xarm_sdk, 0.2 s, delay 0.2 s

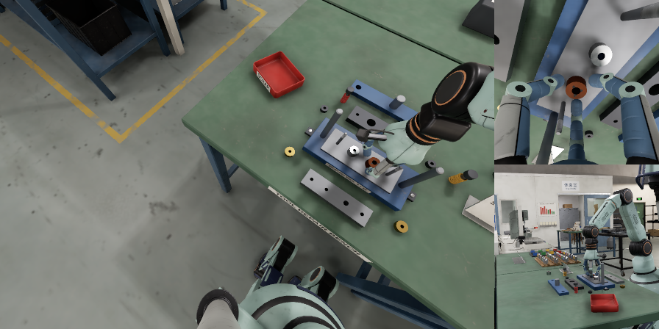R 379 114 44, 0 0 -100, 100 1 0, 40, tips 0 -28 147, 24 14 147, -24 14 146. Base. Camera 25 245 534, 28 23 -93, 62 -78 0
arm.set_servo_cartesian([379.5, 114.5, 44.3, -179.9, 0.0, 90.6])
arm.set_gripper_position(236)
arm.move_thumb(0.0, -27.9, 146.9)
arm.move_index(24.0, 13.8, 146.8)
arm.move_middle(-24.1, 13.9, 146.3)
base.move(0.0, 0.0, 0.0)

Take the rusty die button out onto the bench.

arm.set_servo_cartesian([379.5, 114.5, 43.3, -179.9, 0.0, 90.6])
arm.set_gripper_position(173)
arm.move_thumb(0.0, -21.9, 146.9)
arm.move_index(19.0, 10.8, 146.8)
arm.move_middle(-20.1, 11.9, 146.3)
